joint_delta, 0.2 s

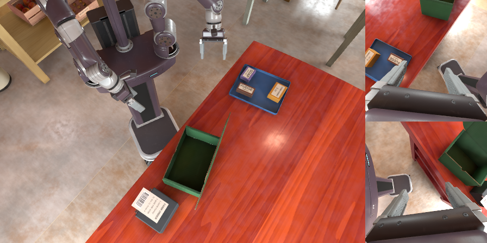R joints -10 -10 5 138 37 35 68, 322 -65 230, 22 39 -89, 97 2 25, 94. L joints 67 -9 10 137 41 50 44, 250 351 216, 47 -19 -86, -60 -78 -16, 94. Torso joints 919. Base. Camera 887 -93 1122, -39 16 -90, 44 90 -3

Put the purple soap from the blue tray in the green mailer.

L530503512509551495505500 B500500500
